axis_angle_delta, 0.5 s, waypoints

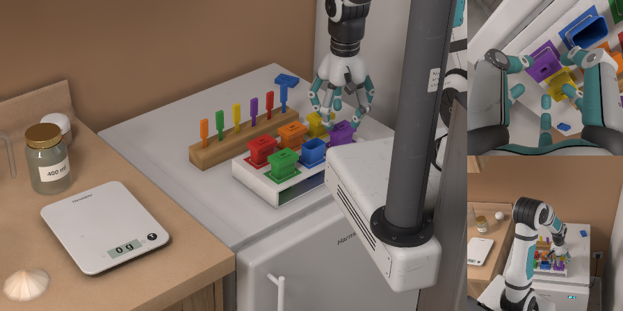R 484 45 119, -2 -1 -100, 93 36 -2, 61, tips 0 -41 146, 44 -14 146, 20 31 146, -21 32 146, -42 -13 146. Base. Camera -811 638 1001, 79 -22 -57, -27 -96 -1

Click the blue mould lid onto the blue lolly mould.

position: 12.8 0.0 1.8; rotation: -0.01 -0.01 -1.00 27.4; gripper: 6.6; thumb: 0.0 -0.1 0.0; index: -0.2 0.0 0.1; middle: 0.4 0.2 0.1; ring: -0.3 0.2 0.0; little: 0.3 0.0 0.1
base: 0.0 0.0 0.0
